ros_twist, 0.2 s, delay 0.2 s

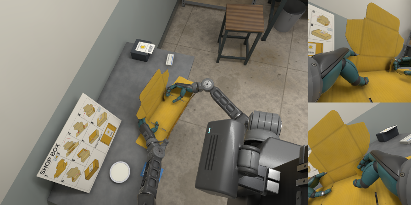R 463 -430 842, 47 79 -41, 88 -47 11, 39, tips 15 19 124, 21 74 125, 4 73 125, -12 75 122. L 528 -263 822, 6 -82 -57, -90 21 -38, 61, tips 22 -16 124, 21 -95 125, 4 -89 125, -13 -88 122. Base. Camera 273 132 1973, 22 -40 -89, -94 -34 -8

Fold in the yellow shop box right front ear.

right_twist: {linear: {x: -0.137, y: -0.151, z: 0.001}, angular: {x: 0.19, y: 0.08, z: 0.33}}
right_gripper: {position: 0.046}
right_thumb: {thumb_x: -0.001, thumb_y: -0.014, thumb_z: 0.000}
right_index: {index_x: 0.000, index_y: 0.016, index_z: -0.001}
right_middle: {middle_x: 0.000, middle_y: 0.009, middle_z: -0.003}
right_ring: {ring_x: 0.000, ring_y: 0.016, ring_z: 0.000}
left_twist: {linear: {x: 0.000, y: 0.000, z: 0.000}, angular: {x: 0.00, y: 0.00, z: 0.00}}
left_gripper: {position: 0.070}
left_thumb: {thumb_x: 0.000, thumb_y: 0.000, thumb_z: 0.000}
left_index: {index_x: 0.000, index_y: 0.000, index_z: 0.000}
left_middle: {middle_x: 0.000, middle_y: 0.000, middle_z: 0.000}
left_ring: {ring_x: 0.000, ring_y: 0.000, ring_z: 0.000}
cmd_vel: {linear: {x: 0.000, y: 0.000}, angular: {z: 0.00}}
